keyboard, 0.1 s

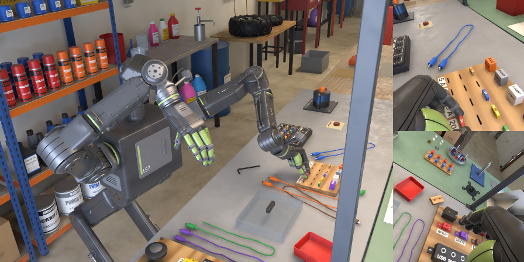R -34 491 893, 0 100 0, 76 0 -65, 96, tips 15 -12 123, 21 106 124, 4 106 125, -13 107 122, -28 104 102. L 360 784 1220, 41 88 -24, -52 1 -86, 6, tips 15 -33 125, 15 -63 126, 6 -44 65, -10 -42 57, -22 -41 52. Base. Camera 1676, -2 44 90, 100 5 0

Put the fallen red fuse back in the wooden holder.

L> z3 thumb 0 3 0 index 0 -3 0
